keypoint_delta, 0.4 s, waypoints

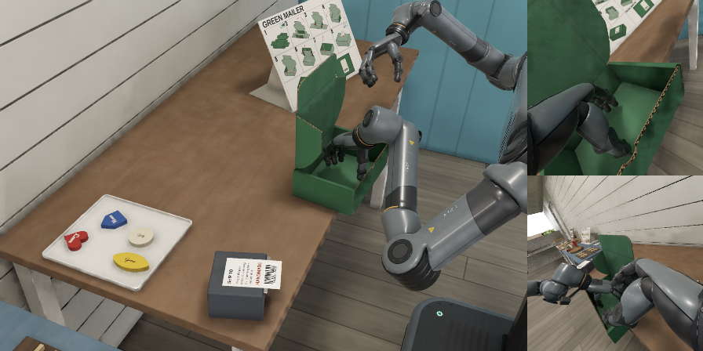R 324 664 1323, 9 59 -80, -99 -2 -13, 47, tips 16 15 124, 26 79 125, 6 79 124, -15 79 121. L 231 860 1190, 0 100 1, 55 1 -84, 73, tips 17 -2 124, 28 -91 125, 6 -91 125, -17 -92 121. Base. Camera 1682, 0 60 80, 100 -1 0

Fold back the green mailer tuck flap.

R489493525449460460458458490t500500500i500501500m500499501r500500500 L500533499497501505502500498t500500500i500500500m500500500r500499500 B500500500
